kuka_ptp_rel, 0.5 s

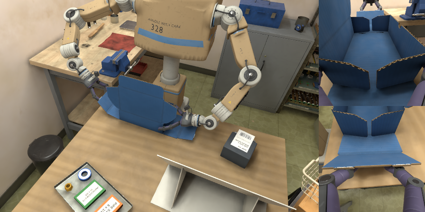R joints 53 61 -82 89 -41 26 120, 357 -252 55, 7 74 -67, 100 -9 0, 44, tips 0 -31 146, 0 30 147. L joints 47 37 -93 66 -14 50 124, 359 97 45, -2 -97 -25, -100 2 0, 126, tips 0 90 135, 0 -89 136. Torso joints 652. Base. Camera 1158 335 887, -69 -24 -68, -36 93 4

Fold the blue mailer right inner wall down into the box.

R: PTP_REL {A1 2.75, A2 -0.06, A3 2.35, A4 10.07, A5 -1.32, A6 -6.05, A7 0.71}
R: GRIP(44.3)
L: PTP_REL {A1 0.02, A2 0.10, A3 0.05, A4 0.27, A5 -0.04, A6 -0.17, A7 0.04}
L: SET_thumb({thumb_x 0.0, thumb_y -0.9, thumb_z 0.9})
L: SET_index({index_x 0.0, index_y 2.5, index_z 1.5})
